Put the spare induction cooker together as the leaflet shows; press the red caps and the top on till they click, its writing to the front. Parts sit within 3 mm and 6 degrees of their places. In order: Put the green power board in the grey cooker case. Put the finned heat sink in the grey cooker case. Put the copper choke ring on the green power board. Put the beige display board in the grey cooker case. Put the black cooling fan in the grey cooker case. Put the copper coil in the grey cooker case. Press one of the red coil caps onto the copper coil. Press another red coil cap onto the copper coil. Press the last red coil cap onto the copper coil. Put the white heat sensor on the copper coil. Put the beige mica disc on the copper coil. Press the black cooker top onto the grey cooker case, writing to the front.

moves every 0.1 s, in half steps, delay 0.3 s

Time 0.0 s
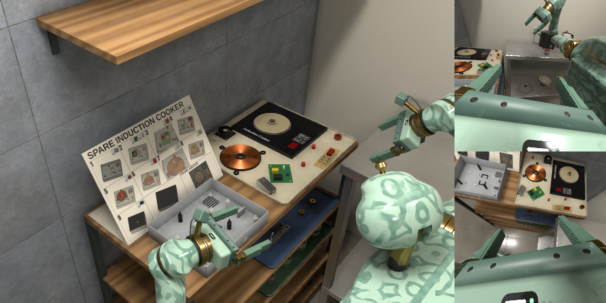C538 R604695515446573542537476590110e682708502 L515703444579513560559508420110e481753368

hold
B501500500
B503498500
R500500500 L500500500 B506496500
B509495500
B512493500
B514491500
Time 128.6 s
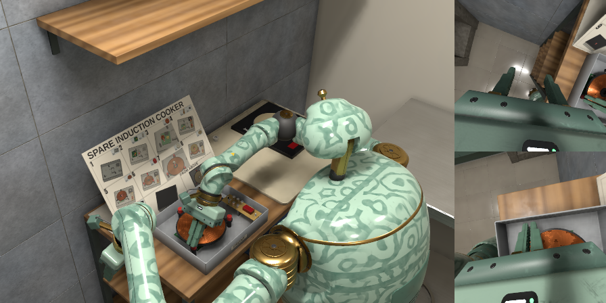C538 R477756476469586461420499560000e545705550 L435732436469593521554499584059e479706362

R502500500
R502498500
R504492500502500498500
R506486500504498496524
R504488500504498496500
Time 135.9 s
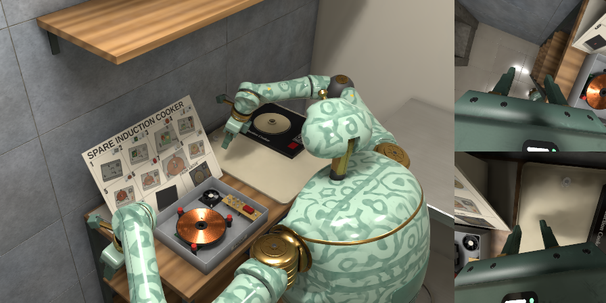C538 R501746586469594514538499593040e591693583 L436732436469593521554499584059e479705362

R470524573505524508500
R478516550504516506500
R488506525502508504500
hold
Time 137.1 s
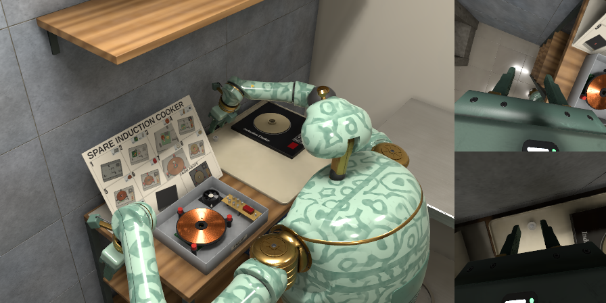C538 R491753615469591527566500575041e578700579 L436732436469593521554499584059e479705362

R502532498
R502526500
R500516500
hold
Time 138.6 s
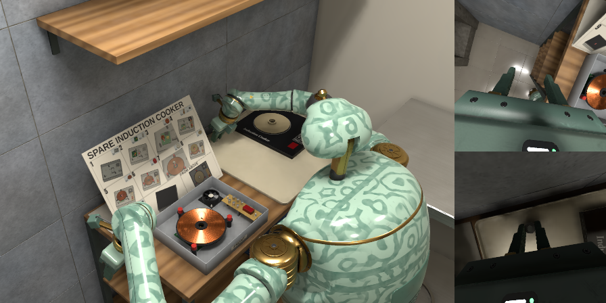C538 R491764615469591527566500575019e577707579 L436732436469593521554499584059e479705362

R513416465500494498500
R523436436498488498500
R531464409498482498500
R536484395498480496500
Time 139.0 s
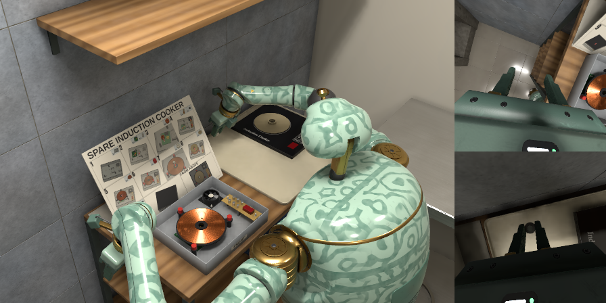C538 R492755614469591527565500576019e579701580 L436732436469593521554499584059e479705362

R533494389498478496500e537478507
R525500388498478496500e520484502
R515500386498478498500e504486498
R503500385496476498500
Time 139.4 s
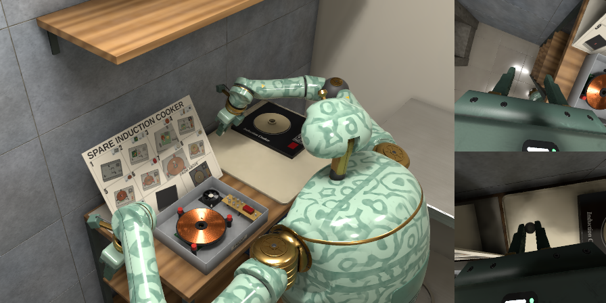C538 R497745597467591524556499583019e588694582 L436732436469593521554499584059e479705362

R493500384496476498500
R483500385498478498500
R477498386500478500500
R473498388498478500500
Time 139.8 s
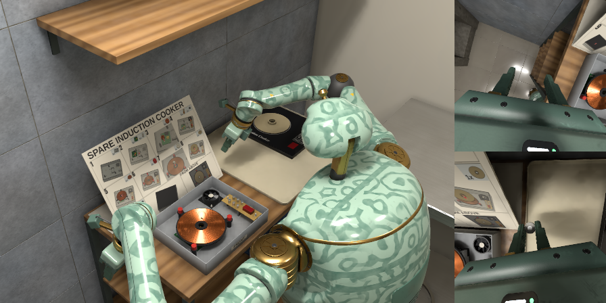C538 R500745573465592517542499591019e590690582 L436732436469593521554500584059e479705362

R473498390498478500500
R473498390498476502500
R475498390498476502500
R475498390498478502500
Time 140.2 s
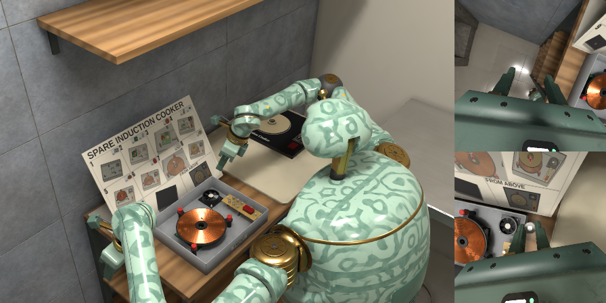C538 R495745548463592511527499596019e579689577 L436732436469593521554500584059e479705362

R473498390500478504500
R473496390500478504500
R473500396500480504500
R481520415498484502500
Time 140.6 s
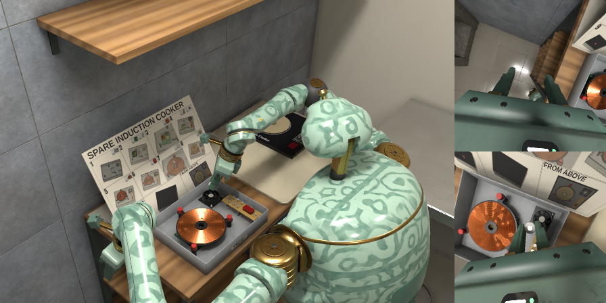C538 R489745524462592504510500600019e566688569 L436732436469593521554500584059e479705362

R487538443498488502500
R494542472
R499536492
R502520500
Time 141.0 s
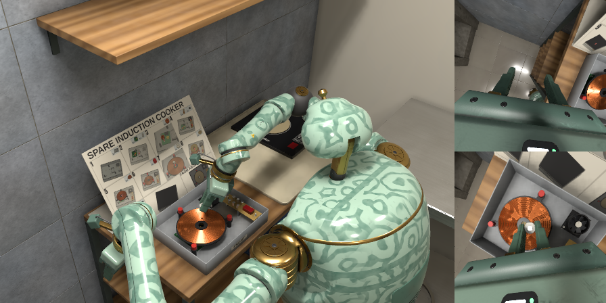C538 R484747503460591499495499600019e554690558 L436732436469593521554500584059e479705362

hold
hold
hold
R500504500502500500500
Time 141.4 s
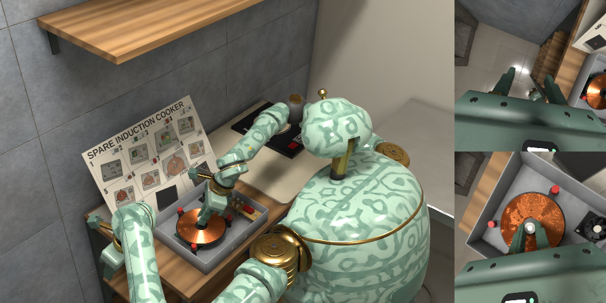C538 R483755499459591497492500600019e551694556 L436732436469593521554500584059e479705362

R498510500504500502500
R500514498
R502512498
R502508500
R500502500
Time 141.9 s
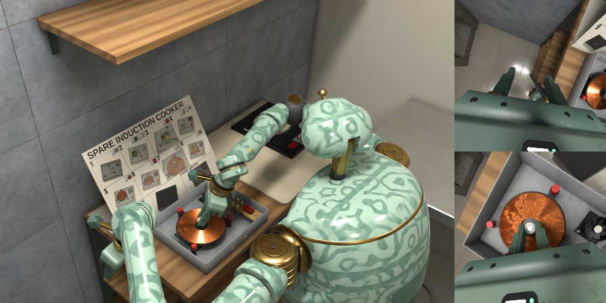C538 R482756499459591498493498600019e551694555 L436732436469593521554499584059e479705362

hold
hold
R502498500500500500512
hold
hold
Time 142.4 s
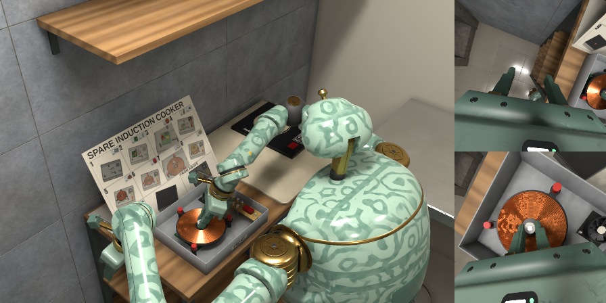C538 R482758499458591499492498600019e550696555 L436732436469593521554499584059e479705362

R500500500
hold
hold
hold
R502480500
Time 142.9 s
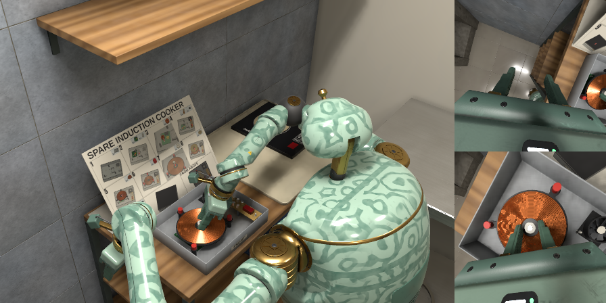C538 R482758499458591499493498600031e550695555 L436732436469593521554499584059e479705362

R502460504
R510448519500504498500
R517448539500510498503
R530466568498516496500
R542488591498522494500
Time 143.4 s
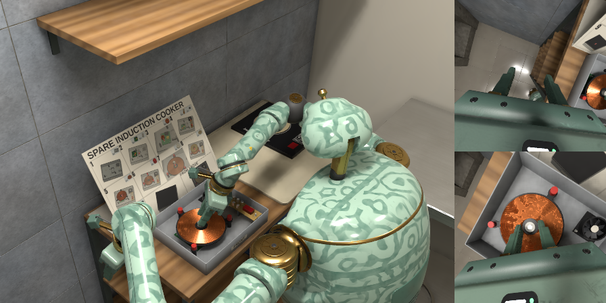C538 R483752500459591499493498600031e551693555 L436732436469593521554499584059e479705362

R546500603498524494500
R546502603498524494504
R546502603498524494500
R546500603500524496500
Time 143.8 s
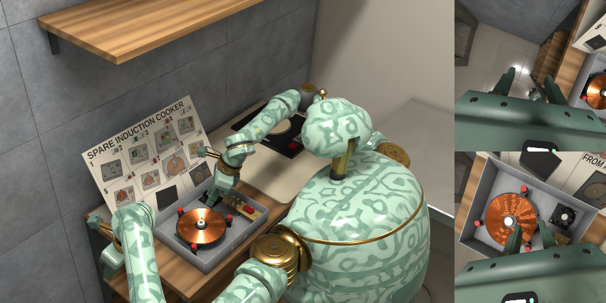C538 R490746516461592503506500600034e560689564 L436732436469593521554499584059e479705362

R544500603500524496500e569494537
R544500601500524496504
R544500601500524496500
R546500603500526496500
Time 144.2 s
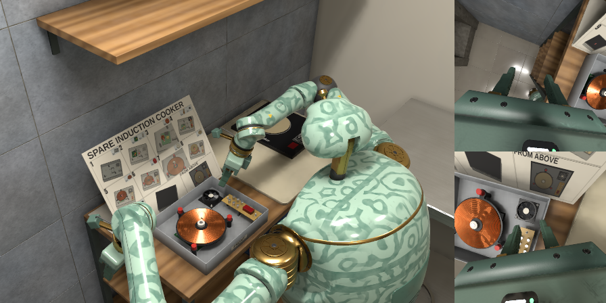C538 R500747538465593508524501597038e576689575 L436732436469593521554499584059e479705362

R546500603500526496500
R546500603500524496504
R544498601502524498500
R544498601502524498500
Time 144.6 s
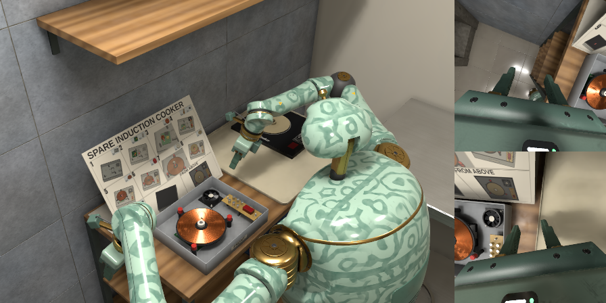C538 R510747560469594513542502591042e591689582 L436732436469593521554499584059e479705362

R544500603502526498500
R544500601502524500504
R544500601502524500500
R546502601502524500500e532504501
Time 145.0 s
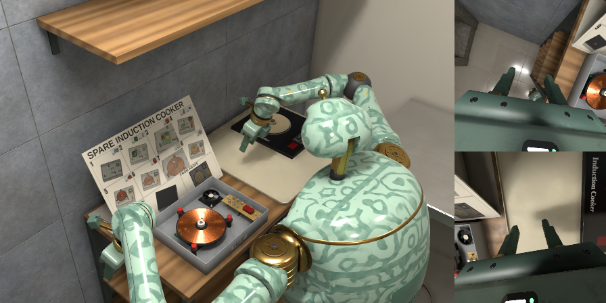C538 R520747582473595518557501582046e605691585 L436732436469593521554499584059e479705362

R546504601502524500500e528500500
R544506601504526500500e520504500
R544508601504526500500
R544510601504524500500 L500500500
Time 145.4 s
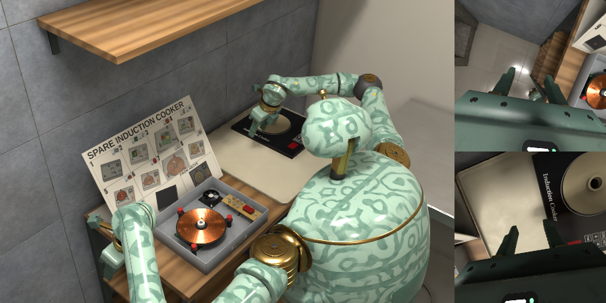C538 R530747604477595523571501570050e614693586 L436732436469593521554499584059e479705362

R544510601504524502500
R542512595504522502500
R534510575502518502500
R522508550502512502500
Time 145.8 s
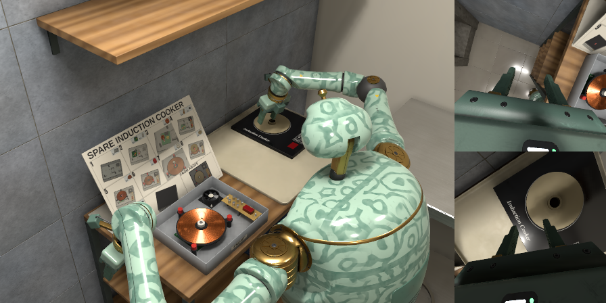C538 R540749626482594528583500556050e618695586 L436732436469593521554499584059e479705362

R510502525
R503498508502502500500
hold
hold
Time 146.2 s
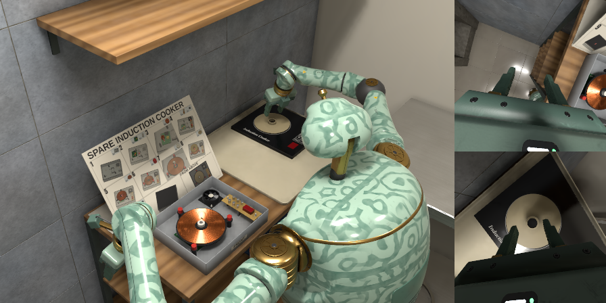C538 R546751641484594531589500545050e617697586 L436732436469593521554500584059e479705362

R500500498
hold
R500508498
R500522498
R502532498
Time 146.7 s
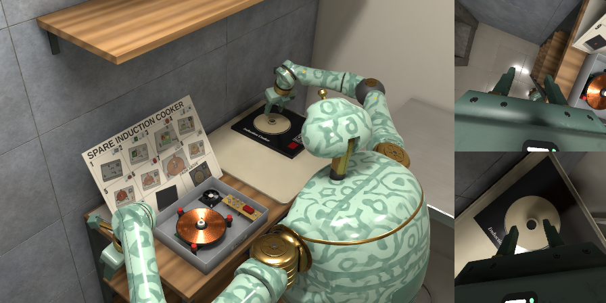C538 R546751641484594532589500545050e617697586 L436732436469593521554500584059e479705362

R502534500
R500530500
R500526500
R500520498
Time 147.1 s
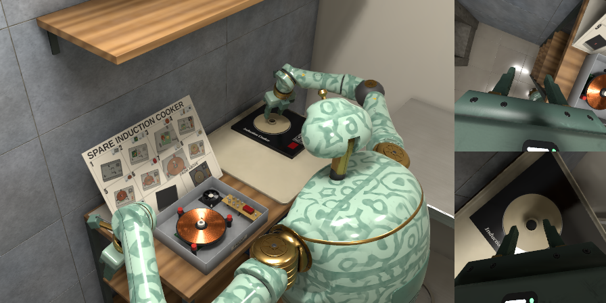C538 R546754641484594532589500545050e617699587 L436732436469593521554499584059e479705362

hold
hold
hold
R502498500500500500478
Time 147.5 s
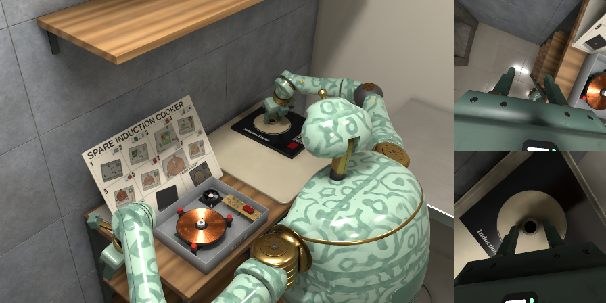C538 R546762641484594532589500545050e617702587 L436732436469593521554500584059e479705362

hold
hold
hold
hold
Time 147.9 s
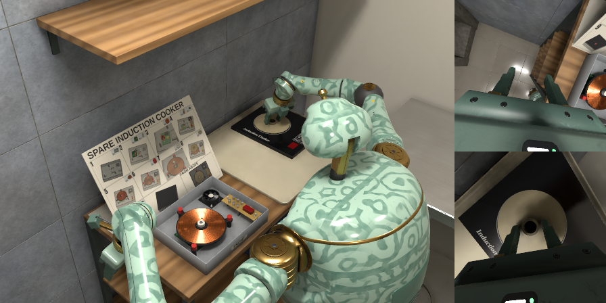C538 R546762641484594532589500545033e617702587 L436732436469593521554500584059e479705362

R500498500500500500494
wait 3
R500478498
R497456492
R490436473500494500500
R478432450498488498500
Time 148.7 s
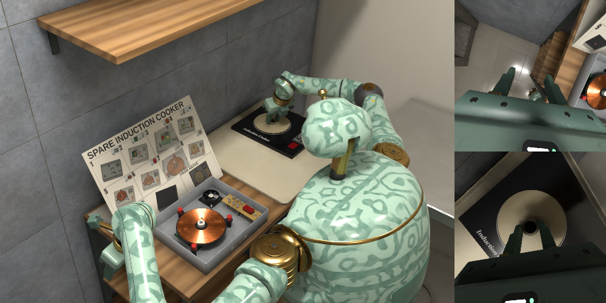C538 R546761641484594532589500545033e617702587 L436732436469593521554500584059e479705362

R468452424498482496500
R460478407496478496500
R458494399496476496500e494482497
R458498399496476498500
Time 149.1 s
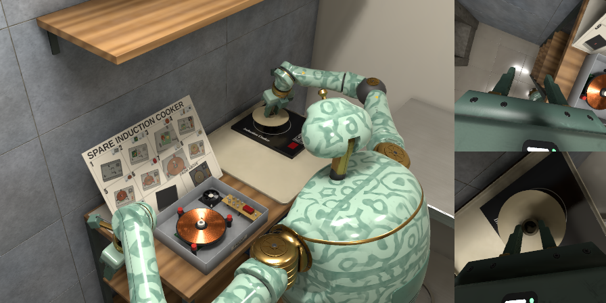C538 R543748634483594530586500550033e618697586 L436732436469593521554500584059e479705362

R458500397496476498500
R456500397496476498500
R456498397496476498500
R458498397498476498500
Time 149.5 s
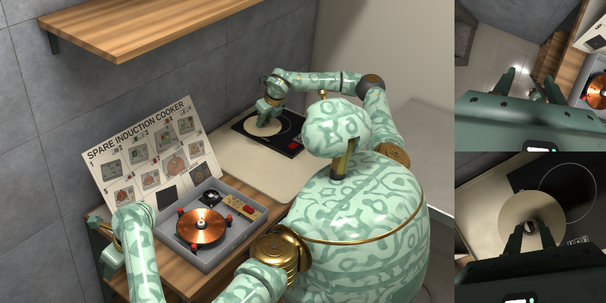C538 R533747612480595525576499565033e616693586 L436732436469593521554500584059e479705362

R458498399498476500500
R456498399498476500500
R456500401496476500500
R458498401496476500500e445490488
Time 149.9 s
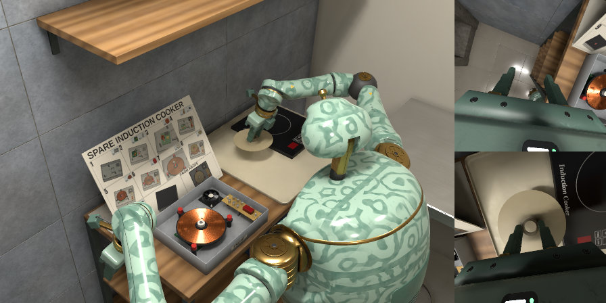C538 R524747590478595520564498577033e609691585 L436732436469593521554500584059e479705362

R458498399498476500500e441488485
R458498399498476502500e438488481
R458498399498476502500e438492479
R458498401498476502500e434498475
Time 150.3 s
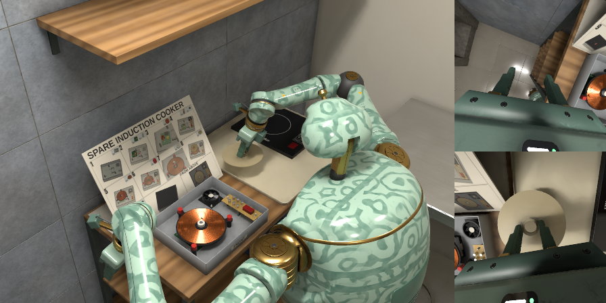C538 R514747569475596515549500587033e598690584 L436732436469593521554500584059e479705362

R458498401498476502500
R458498401500476502500
R458496399500476504500
R458496399498476504500
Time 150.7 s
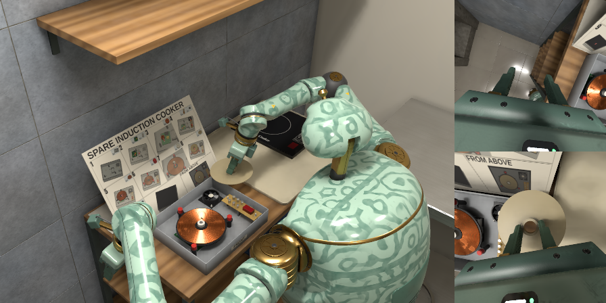C538 R504747547472596509532500595033e584688579 L436732436469593521554500584059e479705362

R458498401498476504500
R458498401500476504500
R458498401500476504500
R458498403500476506500
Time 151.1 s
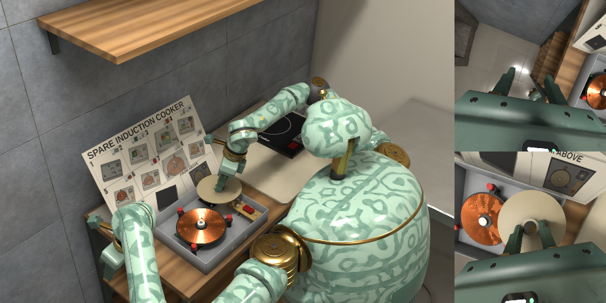C538 R495747525469595504515501599033e569687571 L436732436469593521554500584059e479705362

R465510419500480506500
R475522442498486504500
R488528471498492502500
R495528492
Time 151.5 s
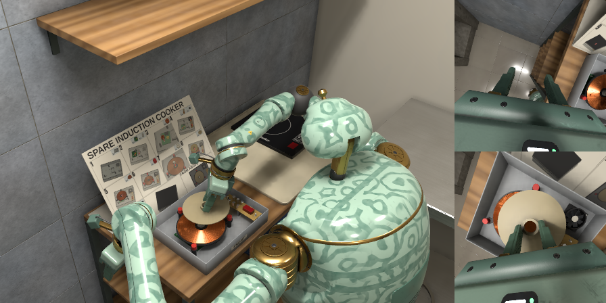C538 R485747504466594499497500600033e555688559 L436732436469593521554500584059e479705362

R500518500
R502506500
hold
hold
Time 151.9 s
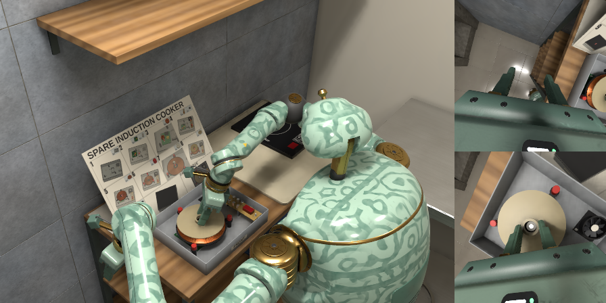C538 R483753499466594497492501600033e550692554 L436732436469593521554500584059e479705362

R502502502502502500500
R502504502504502502500
R502508500504500502500
R502512500
R502514500
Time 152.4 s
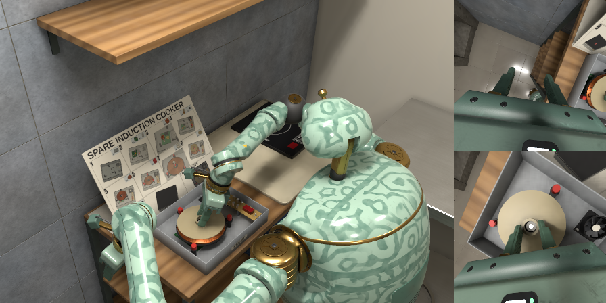C538 R483754499465594497492500600033e550693554 L436732436469593521554499584059e479705362

R500510500
R500506500
R502502500
hold
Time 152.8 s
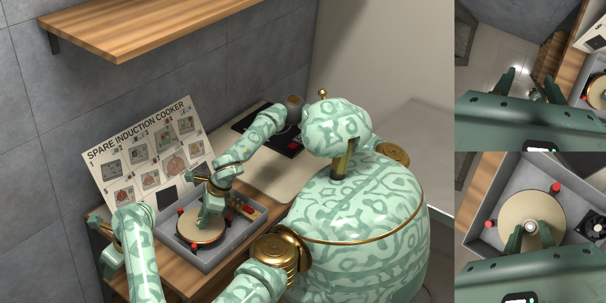C538 R483756499465594499492498600033e550694553 L436732436469593521554499584059e479705362

hold
R502500500500500500510
hold
hold
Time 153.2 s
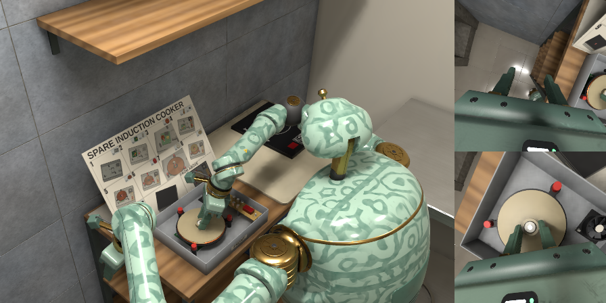C538 R483757499465594499492498600033e550694554 L436732436469593521554499584059e479705362

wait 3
R500478500
R500456500
R500448500
R502452500
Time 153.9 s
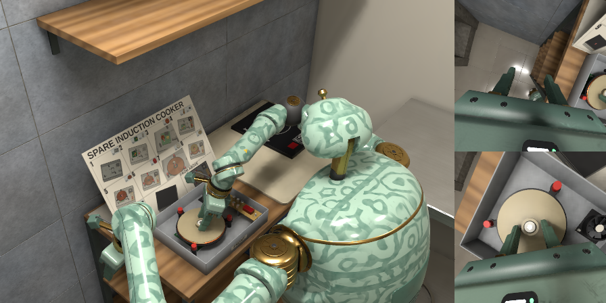C538 R483757499465594499492498600043e550694554 L436732436469593521554499584059e479705362

R500470500
R500490500
hold
hold
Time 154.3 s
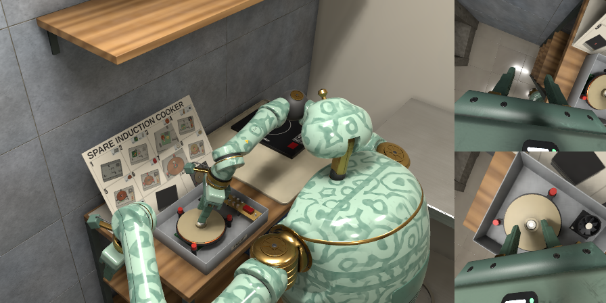C538 R483747499465594499492498600043e551689553 L436732436469593521554499584059e479705362

B499496498
B498486494
B496471489
B493459484
